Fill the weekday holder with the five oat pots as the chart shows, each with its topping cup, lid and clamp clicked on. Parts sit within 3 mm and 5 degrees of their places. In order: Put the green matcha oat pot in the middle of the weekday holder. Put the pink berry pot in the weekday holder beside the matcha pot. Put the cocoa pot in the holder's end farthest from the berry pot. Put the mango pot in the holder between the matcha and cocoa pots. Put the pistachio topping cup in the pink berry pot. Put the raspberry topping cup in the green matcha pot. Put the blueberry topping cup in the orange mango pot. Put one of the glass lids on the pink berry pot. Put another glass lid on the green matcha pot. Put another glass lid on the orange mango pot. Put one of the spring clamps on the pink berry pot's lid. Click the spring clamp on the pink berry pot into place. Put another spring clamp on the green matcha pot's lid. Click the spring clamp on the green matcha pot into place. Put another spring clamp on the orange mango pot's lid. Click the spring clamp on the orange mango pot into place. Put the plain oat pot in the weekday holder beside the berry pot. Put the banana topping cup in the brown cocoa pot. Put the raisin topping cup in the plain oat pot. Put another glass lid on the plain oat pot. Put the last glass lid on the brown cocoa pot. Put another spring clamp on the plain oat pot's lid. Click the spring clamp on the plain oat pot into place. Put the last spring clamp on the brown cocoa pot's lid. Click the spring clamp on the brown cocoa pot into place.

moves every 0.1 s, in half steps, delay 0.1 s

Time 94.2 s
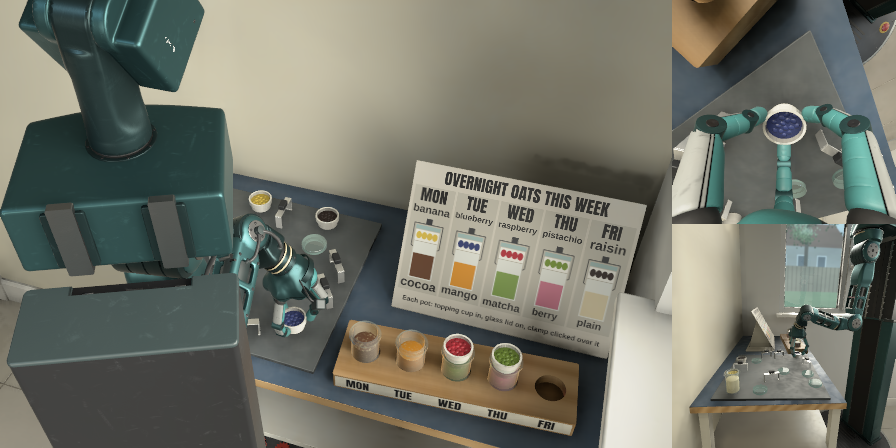C545 R474790483500600500401500487047t500469652i528516652m472516652e446748418

R546418481
R567428472500500500500
R583444464
R593460461500502500500
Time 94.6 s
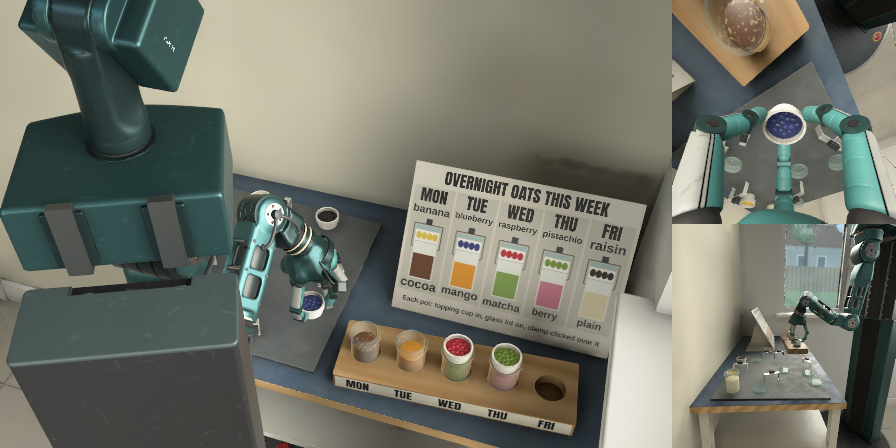C545 R487775478499600500401500487047t500469652i528516652m472516652e448748421

R596474460
R598484457499502498500
R599490457499504498500
R598494457
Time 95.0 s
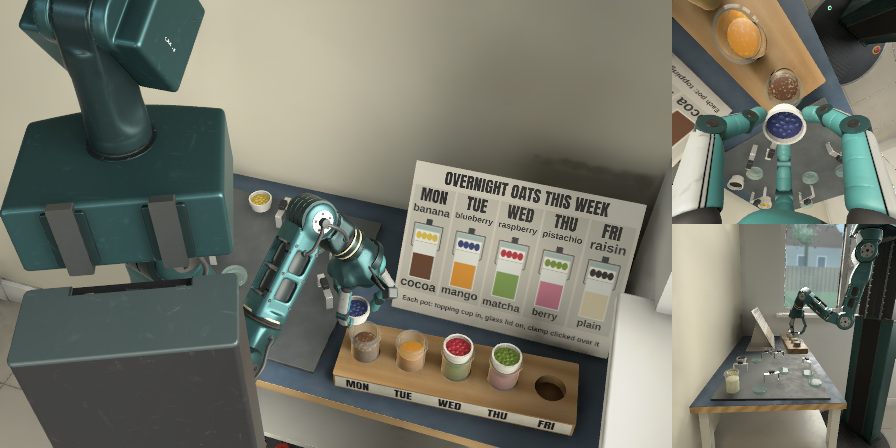C545 R508771469499600500401499489047t500469652i528516652m472516652e455747423

R594500461
R585506464
R559512474501502497500
R534514487
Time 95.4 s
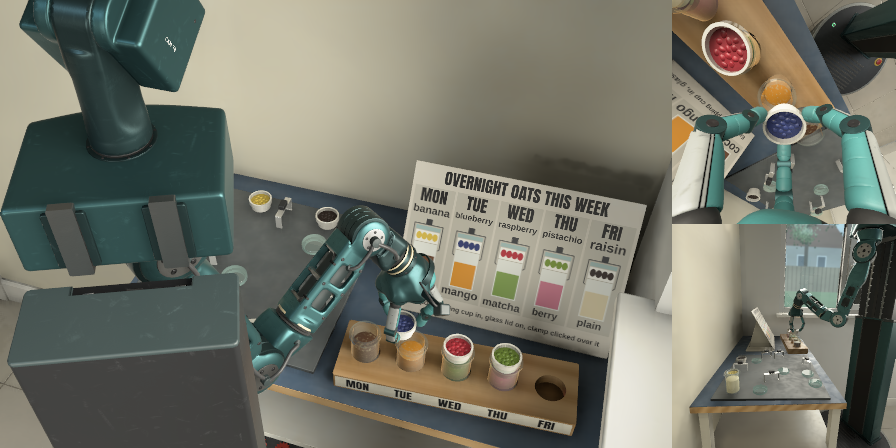C545 R526772461499600501401499490047t500469652i528516652m472516652e462745424

R511510496499500498500
hold
R498500501
hold
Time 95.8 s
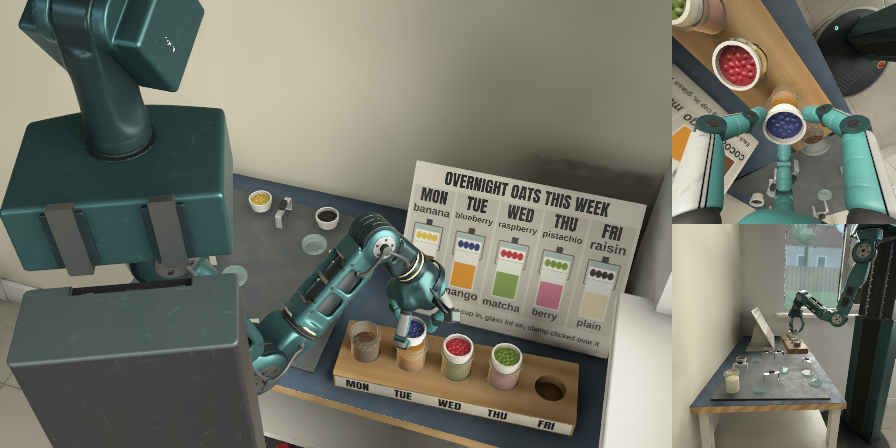C545 R528773461500600500401500490047t500469652i528516652m472516652e463745424

hold
R502504499
R503506497
R501508497
R499510498
